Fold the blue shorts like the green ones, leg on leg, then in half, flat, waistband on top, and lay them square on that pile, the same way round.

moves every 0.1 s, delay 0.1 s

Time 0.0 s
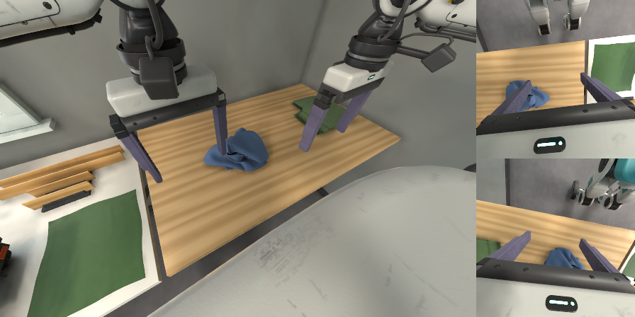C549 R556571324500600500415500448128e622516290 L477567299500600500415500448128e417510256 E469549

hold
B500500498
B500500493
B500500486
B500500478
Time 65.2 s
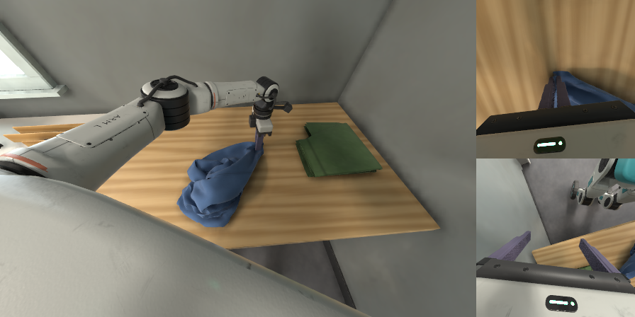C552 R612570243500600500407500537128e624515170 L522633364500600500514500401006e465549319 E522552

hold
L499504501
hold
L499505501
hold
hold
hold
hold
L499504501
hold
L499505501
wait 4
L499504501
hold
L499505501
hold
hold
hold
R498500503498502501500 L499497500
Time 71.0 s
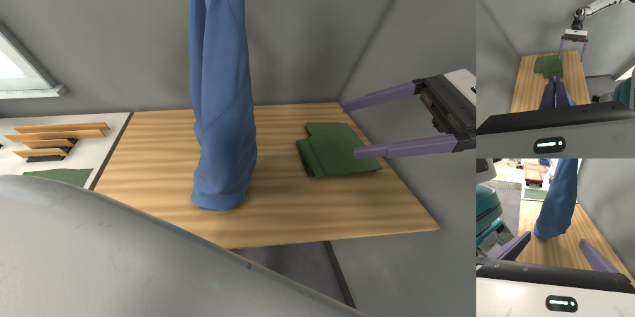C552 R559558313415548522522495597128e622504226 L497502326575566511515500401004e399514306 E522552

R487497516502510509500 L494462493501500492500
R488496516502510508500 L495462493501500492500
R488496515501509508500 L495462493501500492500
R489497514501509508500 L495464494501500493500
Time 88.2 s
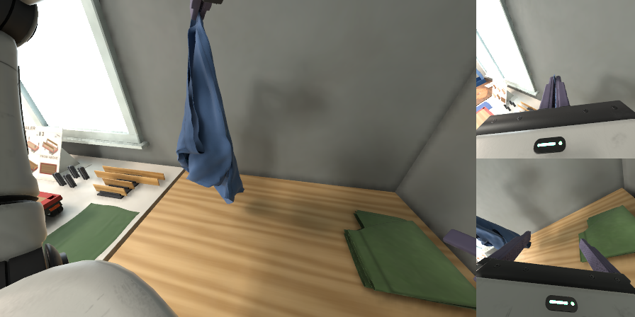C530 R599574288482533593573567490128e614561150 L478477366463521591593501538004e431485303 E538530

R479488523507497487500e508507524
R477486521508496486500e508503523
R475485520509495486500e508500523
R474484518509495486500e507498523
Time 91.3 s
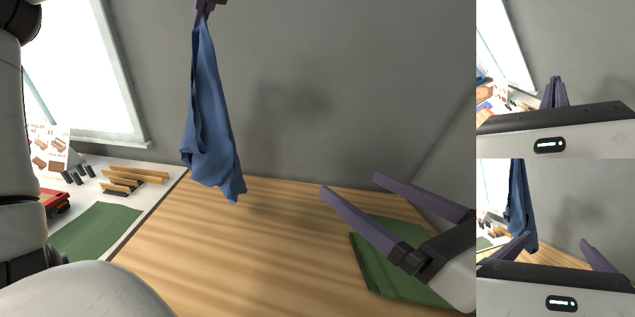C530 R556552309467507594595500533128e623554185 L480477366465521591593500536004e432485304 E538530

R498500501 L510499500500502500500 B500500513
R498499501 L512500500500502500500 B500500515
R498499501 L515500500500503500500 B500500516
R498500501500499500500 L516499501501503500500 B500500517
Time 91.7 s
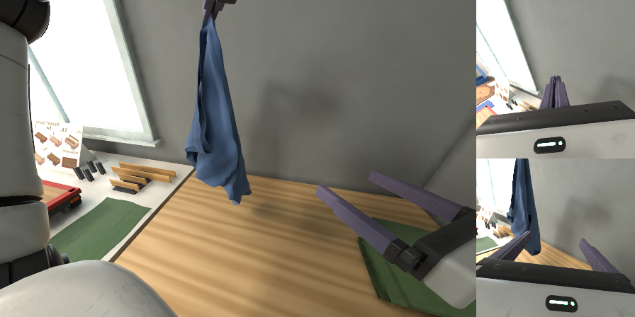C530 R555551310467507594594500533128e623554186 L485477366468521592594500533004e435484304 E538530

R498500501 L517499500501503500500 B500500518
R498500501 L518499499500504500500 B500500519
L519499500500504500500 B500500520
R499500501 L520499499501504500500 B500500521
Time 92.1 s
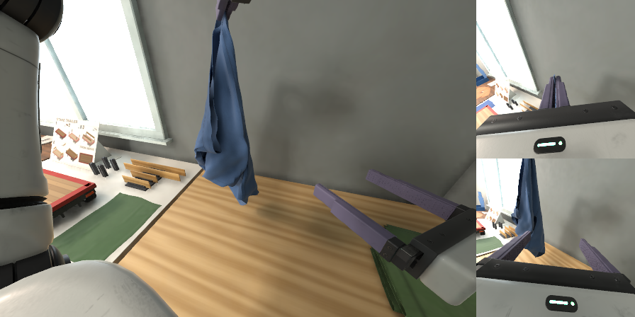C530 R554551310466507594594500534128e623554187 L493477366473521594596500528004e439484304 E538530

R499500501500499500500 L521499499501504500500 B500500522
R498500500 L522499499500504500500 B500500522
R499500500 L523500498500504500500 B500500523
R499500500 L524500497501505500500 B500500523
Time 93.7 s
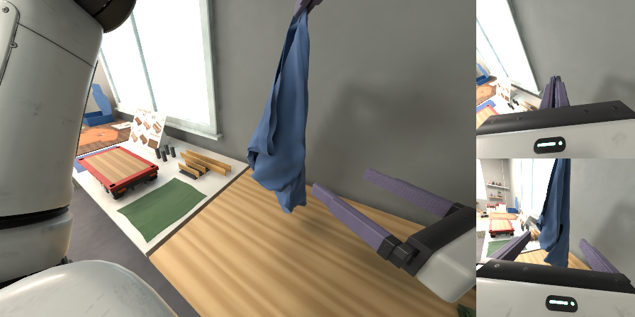C530 R553551311465507593594500535128e623554188 L536476360499521598600500501004e464481301 E538530

L521500493501504500500 B500500519
R502500499500501500500 L521500492501504500500 B500500518
L519499492500504500500 B500500517
R501500498 L518499492500504500500 B500500516
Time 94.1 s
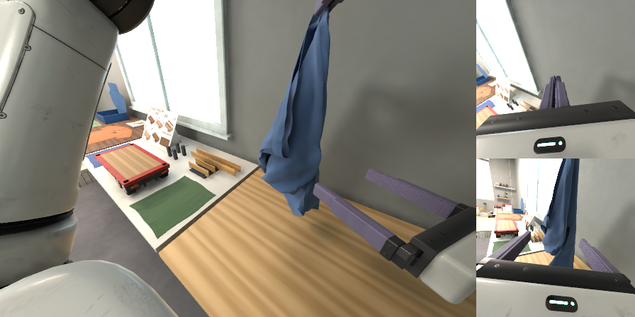C530 R554551310466507594594500534128e623554187 L545477356506521598600500494004e469482299 E538530

R501500498 L517499493501504500500 B500500514
R502500499 L516499493501503500500 B500500513
R502500499500501500500 L514499493500503500500 B500500512
R502500498e500497498 L513499494500503500500 B500500510
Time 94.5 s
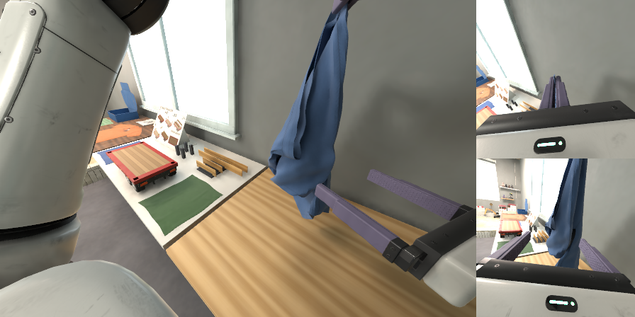C530 R554551310466507594594500534128e623554187 L552476353511521597599501489004e473482298 E538530

R502499498 L511499495 B500500508
R502499498 L510500495500502500500 B500500507
R502501498500501500500 L509500495 B500500506
R502500499 L506499497501501500500 B500500504
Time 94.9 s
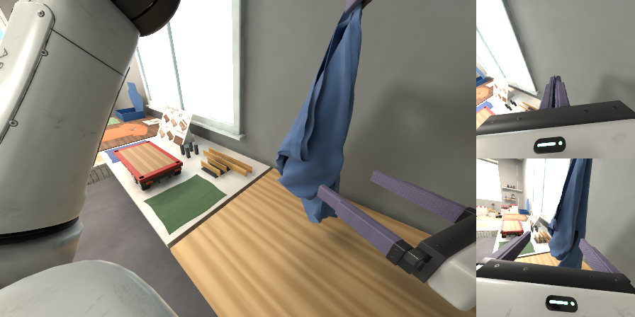C530 R555551309467507594594500533128e623553186 L557477351514521597599500485004e476483297 E538530

R502500499 L505499497501501500500 B500500503
R502500498500501500500 L505500497
R502500498 L504499498500501500500
R503500498 L503499498
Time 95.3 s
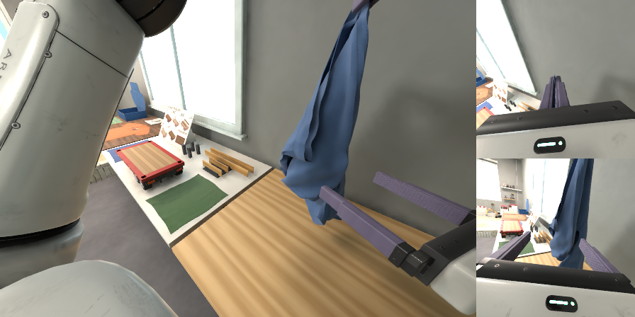C530 R556552308468507595595500532128e623554185 L560477350515521597599501484004e478483296 E538530

hold
hold
hold
hold
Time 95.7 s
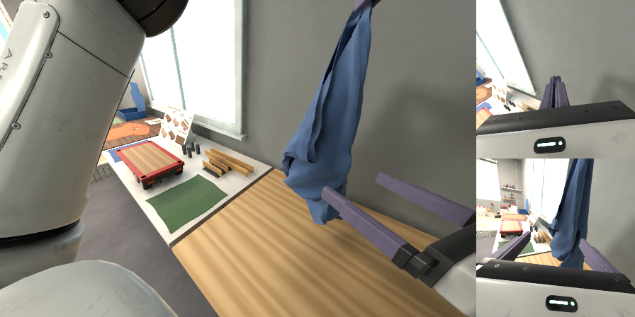C530 R557552308468507595595500532128e623554184 L560477350516521597599501484004e478483296 E538530

E496500
E477502
E447504
E419506
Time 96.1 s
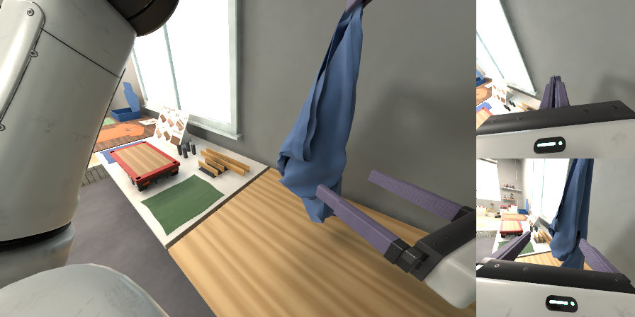C530 R553552311463507593593500537128e625554191 L554477353511521597599501489004e474483294 E535530

E406506
E416506
E444504
hold
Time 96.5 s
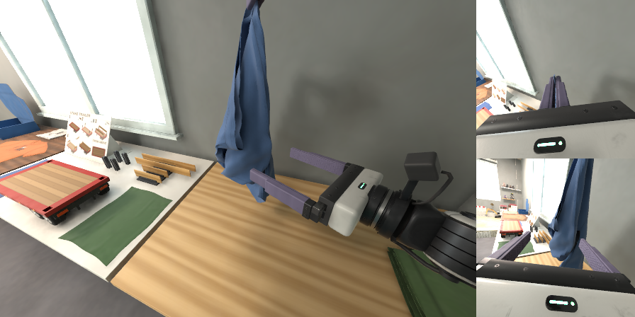C532 R518551324432507573573500568128e629553238 L504476363475521594597501526004e451482280 E514532

hold
hold
hold
hold
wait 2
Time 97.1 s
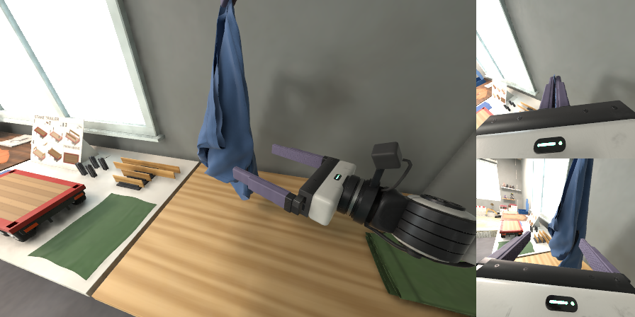C532 R511551325428507569569500572128e628553246 L495476363469521593595501532004e448482277 E510532

hold
hold
hold
hold
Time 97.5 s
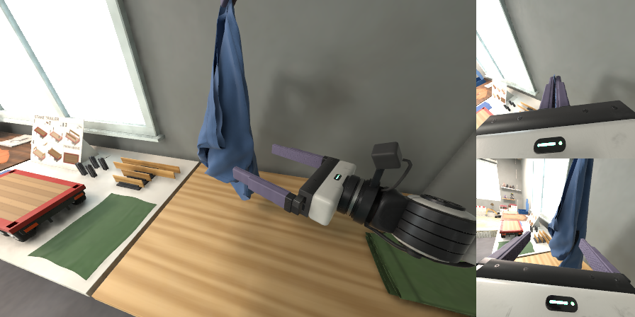C532 R511551325428507569569500572128e628553246 L495476363469521593595501532004e448482277 E510532

hold
hold
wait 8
R498500503500499500494
R496500507500498500482
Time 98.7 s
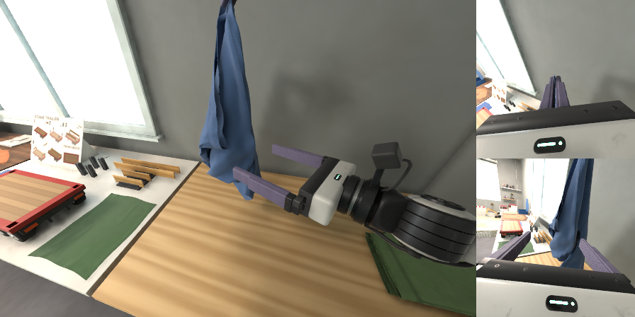C532 R511551325428507569569500573128e628553246 L495476363469521593595501532004e448482277 E510532

R493500511499498499500e495502510
R491500514499497499482e492503513
R489500515499497499500e491500515
R488500515500497499486e491498515
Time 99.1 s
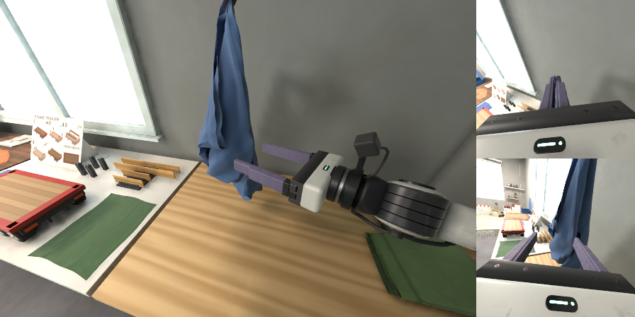C532 R508551330425508565566500575096e625553250 L495476363469521593595501532004e448482277 E510532

R487500515500496499500e489497516
R487500515499496499488e490495515
R486500514499497499500e490491515
R486500513499498499497
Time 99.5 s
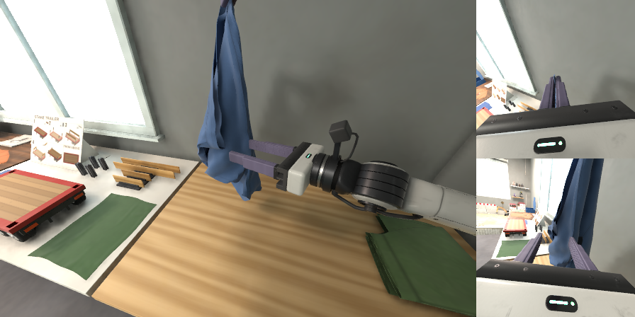C532 R502551337421510561561500579069e621552257 L495476363469521593595501532004e448482277 E510532

R486501513499499499500
R485500512499499499497
R485500511499500499500
R486500510
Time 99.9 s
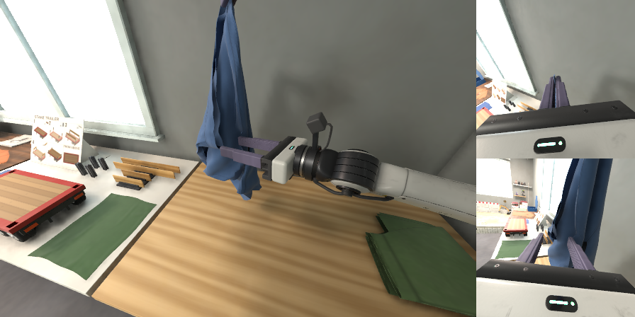C532 R495551343420512559559500580063e615548264 L495476363469521593595501532004e448482277 E510532

R489501508499500499500
R492500505
R496500502
hold
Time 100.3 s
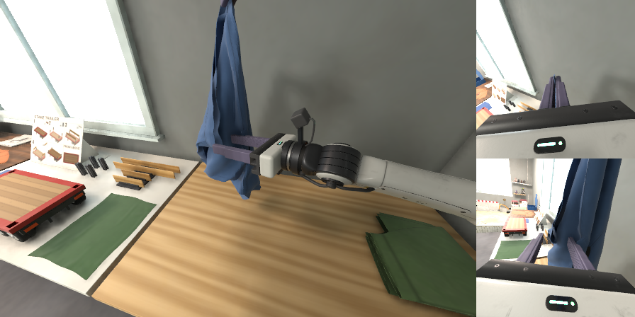C532 R491551346420514559560500580063e610547269 L495476363469521593595501532004e448482277 E510532

R500500500
hold
hold
hold
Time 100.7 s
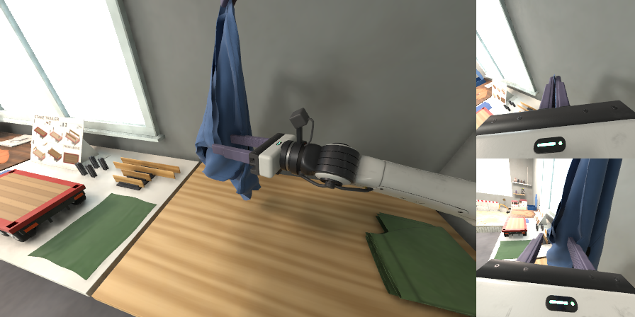C532 R491551346421514559560500580063e610547269 L495476363469521593595501532004e448482277 E510532

hold
hold
hold
hold
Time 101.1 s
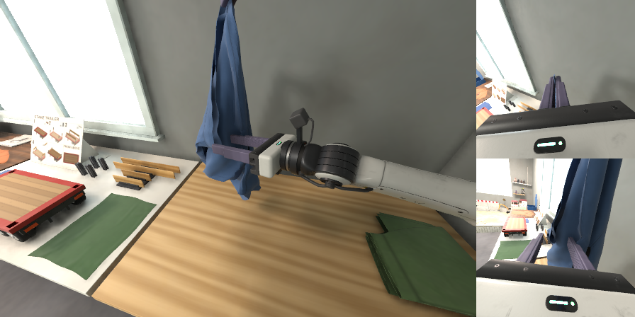C532 R491551346421514559560500580063e610547269 L495476363469521593595501532004e448482277 E510532

hold
hold
hold
hold
hold
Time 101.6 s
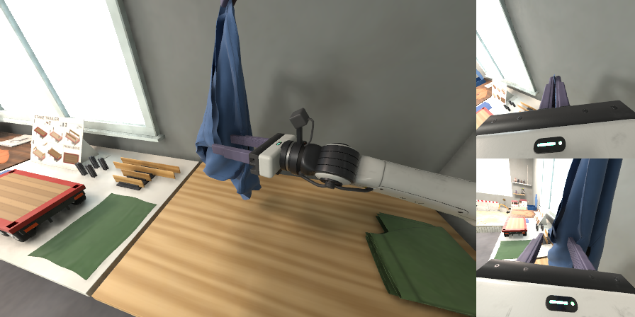C532 R491551346421514559560500580063e610547269 L495476363469521593595501532004e448482277 E510532

hold
hold
hold
hold
hold
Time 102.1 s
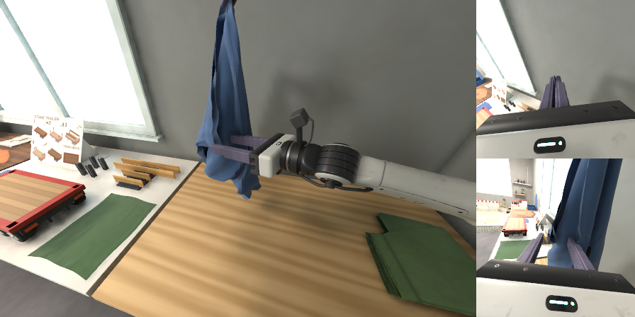C532 R491551346421514559560500580063e610547269 L495476363469521593595501532004e448482277 E510532

hold
hold
hold
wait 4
R498499499500500500494
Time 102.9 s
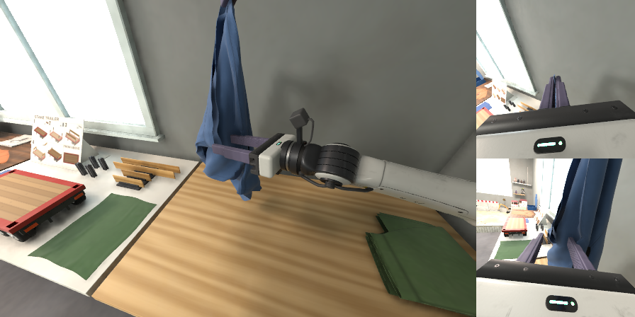C532 R491551346421514559560500580063e610547269 L495476363469521593595501532004e448482277 E510532

R496498497500500500486
R494499496
R494499497500500500483
R493499499
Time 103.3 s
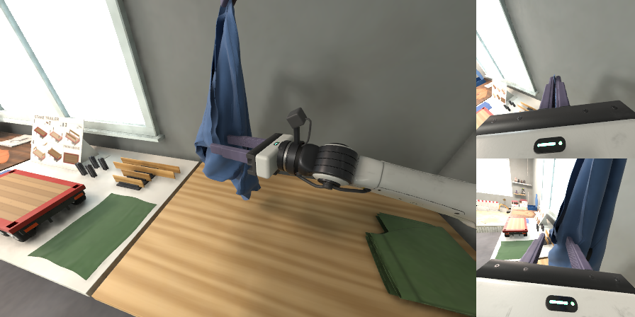C532 R489551345421514559560500580047e609548270 L495476363469521593595501532004e448482277 E510532

R492499501
R492500504e492499506
R492501505e492498506
R491501505
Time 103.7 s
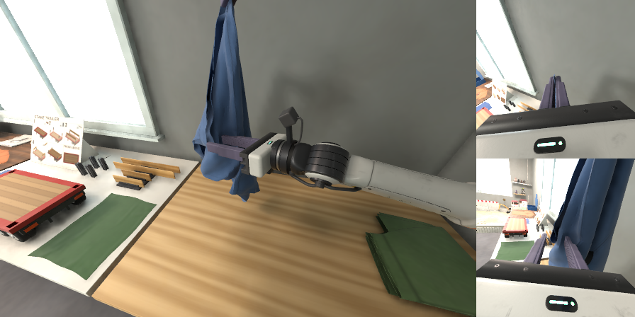C532 R486551346421514559560500580046e606549272 L495476363469521593595501532004e448482277 E510532

R492501506
R492500506
R492501505
R492501505
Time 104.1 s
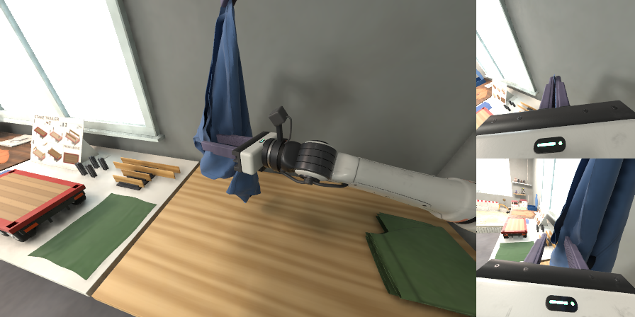C532 R482551348420514559560500580046e603549274 L495476363469521593595501532004e448482277 E510532

R492501505
R492500505
R492501504
R493501504
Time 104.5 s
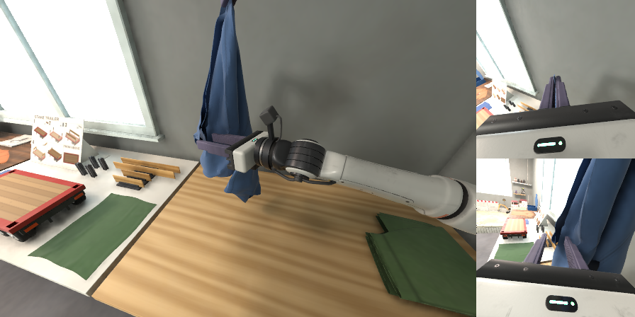C532 R478551350420514559560500580046e599549277 L495476363469521593595501532004e448482277 E510532

R493501504
R495501504
R496501502
hold
